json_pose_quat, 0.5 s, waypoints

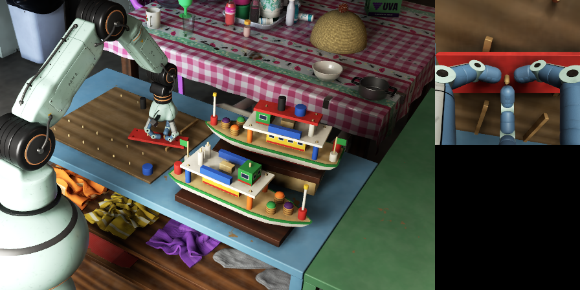R 530 -15 32, 0 0 -100, 21 98 0, 18, tips 0 -17 132, 15 9 133, -15 9 132. Base. Camera -726 -1010 1124, 70 43 -57, 54 -84 3
{"arm": {"position": [0.530, -0.015, 0.032], "rotation": [0.000, 0.104, 0.995, 0.001], "gripper": 0.018, "thumb": [0.000, -0.017, 0.132], "index": [0.015, 0.009, 0.133], "middle": [-0.015, 0.009, 0.132]}, "base": [0.000, 0.000, 0.000]}

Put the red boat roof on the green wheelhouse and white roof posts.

{"arm": {"position": [0.530, -0.015, 0.030], "thumb": [0.000, -0.017, 0.133], "index": [0.015, 0.008, 0.133]}}
